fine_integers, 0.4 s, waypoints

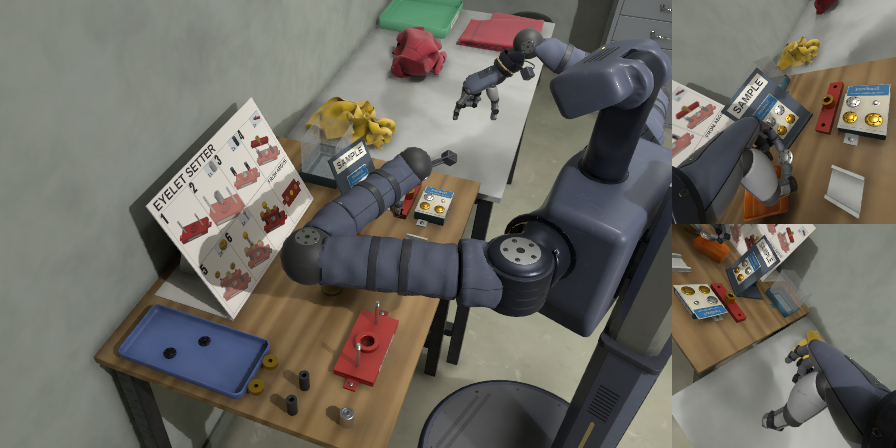R 491 -379 128, 0 0 -100, 75 66 0, 58, tips 15 -3 124, 15 96 125, 6 44 74, -10 41 66, -21 39 59. L 454 38 94, 0 -1 -100, -93 38 0, 10, tips 18 -29 107, 18 -63 108, 6 -45 63, -10 -42 56, -22 -41 51. Base. Camera -163 919 1004, 49 -56 -67, -75 -66 0
49072,-37928,12757,12973,28579,-9,5787,1523,-302,12423,1485,9600,12519,616,4370,7407,-957,4068,6564,-2102,3903,5942,45419,3759,9357,17493,-26038,96,982,1805,-2900,10709,1760,-6301,10848,640,-4464,6313,-1046,-4225,5645,-2208,-4140,5135,0,0,0

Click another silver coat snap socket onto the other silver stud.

49061,-37933,12758,12972,28582,11,5735,1526,-301,12426,1488,9601,12521,617,4371,7417,-959,4068,6572,-2164,3912,5891,42394,-10087,5966,16785,-26509,150,0,1836,-3600,10388,1863,-5578,10505,642,-4472,6315,-1065,-4247,5628,-2162,-4143,5159,-1,0,4
